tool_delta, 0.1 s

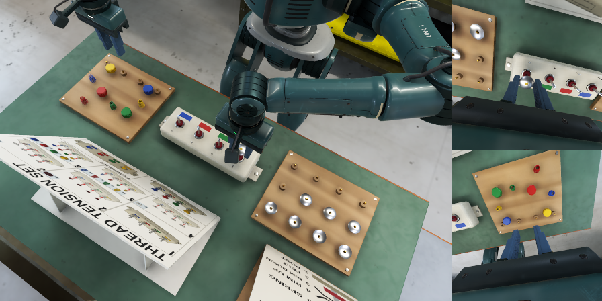R -264 557 553, 0 100 0, -85 0 52, 30. L 51 611 301, 0 100 1, -85 0 52, 29. Base. Camera 706, 2 90 44, 100 -3 0

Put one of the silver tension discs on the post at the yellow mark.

R500500500 L501500504500500500492 B500500500
